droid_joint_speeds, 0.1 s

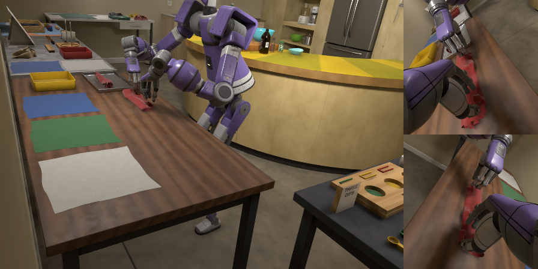R joints 49 38 -32 114 71 -82 -32, 414 -95 929, 0 0 -100, 20 98 0, 32, tips 15 23 124, 24 70 125, 6 70 126, -10 40 66. L joints 44 30 -20 115 67 -93 -38, 411 104 930, 0 -1 -100, -18 98 -1, 32, tips 15 -23 124, 24 -70 126, 6 -70 125, -10 -40 66. Torso joints 471. Base. Camera 953 1445 1409, -48 -77 -41, -86 50 8

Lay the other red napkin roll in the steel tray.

[-0.06, 0.02, 0.09, 0.21, -0.33, 0.04, 0.66, 0.67, 0.000, 0.000, 0.000, 0.000, 0.000, 0.000, 0.000, 0.000, 0.000, 0.000, 0.000, 0.000, -0.12, 0.02, 0.12, 0.28, -0.34, 0.07, 0.68, 0.67, 0.000, 0.000, 0.000, 0.000, 0.000, 0.000, 0.000, 0.000, 0.000, 0.000, 0.000, 0.000, 0.000, 0.000, 0.000, 0.00]
